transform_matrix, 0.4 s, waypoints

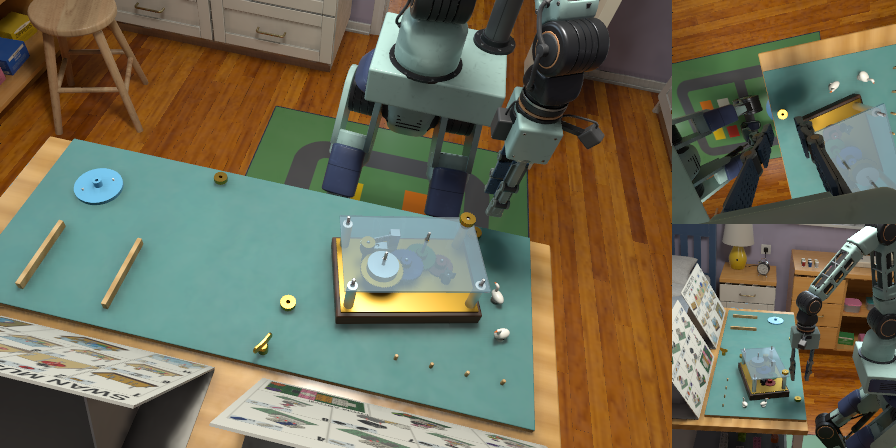R 346 159 134, 0 0 -100, 100 9 0, 39. Base. Camera 980 -31 772, -61 -7 -79, -22 97 9
matrix: -0.087 0.996 0.001 0.346 0.996 0.087 0.000 0.159 0.000 0.001 -1.000 0.134; gripper: 0.039
base: 0.000 0.000 0.000

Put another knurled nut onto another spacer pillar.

matrix: -0.121 0.993 0.001 0.341 0.993 0.121 0.000 0.156 0.000 0.001 -1.000 0.036
